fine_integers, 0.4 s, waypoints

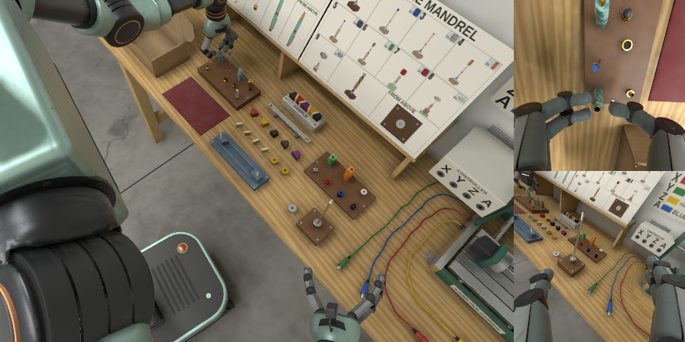R 409 -351 194, 75 55 -36, 66 -65 39, 126, tips 0 -75 146, 12 74 147, -12 74 147. L 559 437 65, 0 0 -100, -99 -15 0, 21, tips 0 20 129, 12 -18 130, -12 -18 130. Base. Camera 170 -336 927, 27 35 -90, 84 -54 4
40855,-35074,19414,-21626,-12604,-17023,12610,0,-7488,14559,1152,7363,14674,-1151,7363,14674,55919,43696,6477,-23787,20511,-13,2071,0,2023,12861,1151,-1759,13020,-1152,-1759,13020,0,0,0

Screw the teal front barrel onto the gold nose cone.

40870,-35076,19404,-21621,-12611,-17034,12610,0,-7487,14560,1152,7360,14675,-1151,7360,14675,55888,43665,5642,-23773,20514,-9,1936,0,1894,12914,1152,-1771,13040,-1151,-1772,13040,-18,21,0
